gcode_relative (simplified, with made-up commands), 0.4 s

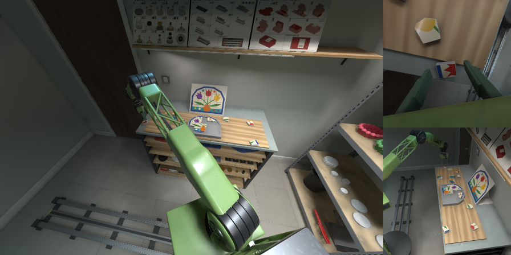R 1043 255 956, -10 -18 -98, -99 5 9, 73. Base. Camera 16 167 1740, 67 -24 -70, -34 -94 0

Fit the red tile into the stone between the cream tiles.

G91 G1 X5.4 Y19.0 Z-26.4 A-1.0 B0.5 C-2.9 S73.3
